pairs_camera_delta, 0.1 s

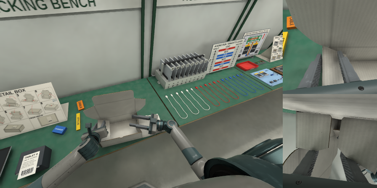R -61 180 782, -98 -13 12, -18 69 -70, 56. L -273 200 771, -13 -18 97, 95 -31 7, 40. Base. Camera 774, 0 -70 -72

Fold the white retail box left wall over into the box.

R: position x=+1 y=+7 z=+5 rotation rx=+0.5 ry=-0.3 rz=+0.2 grip=+1 | L: position x=+8 y=+10 z=+14 rotation rx=-1.5 ry=-1.4 rz=+2.8 grip=-2 | base forward=+0 left=+0 turn_left=+0.0
